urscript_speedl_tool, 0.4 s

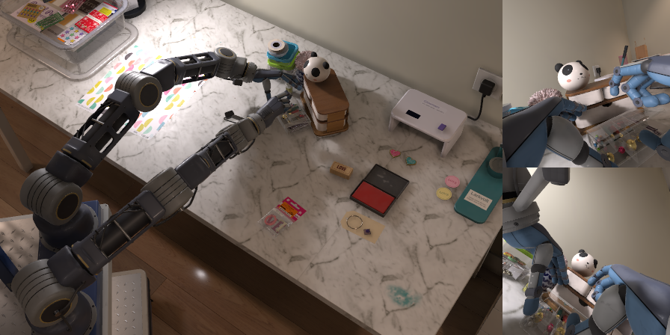R 20 1401 1274, 52 60 60, 59 -77 26, 34, tips 13 7 93, 13 71 93, 5 37 62, -9 34 56. L 24 1421 1329, 50 70 -51, -86 37 -34, 81, tips 13 12 103, 18 -90 104, 3 -92 105, -11 -91 101. Camera 1465, -4 80 60, 100 6 0

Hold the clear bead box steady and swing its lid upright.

speedl(in_tool([0.000, 0.000, 0.000, 0.00, 0.00, 0.00]), a=5) # right
rq_move(148) # right
set_thumb([0.000, 0.000, 0.000]) # right
set_index([0.000, 0.000, 0.000]) # right
set_middle([0.000, 0.000, 0.000]) # right
set_ring([0.000, 0.000, 0.000]) # right
speedl(in_tool([0.007, -0.003, -0.006, 0.10, 0.01, 0.01]), a=5) # left
rq_move(0) # left
set_thumb([0.000, 0.000, 0.000]) # left
set_index([0.000, 0.000, 0.000]) # left
set_middle([0.000, 0.000, 0.000]) # left
set_ring([0.000, 0.000, 0.000]) # left
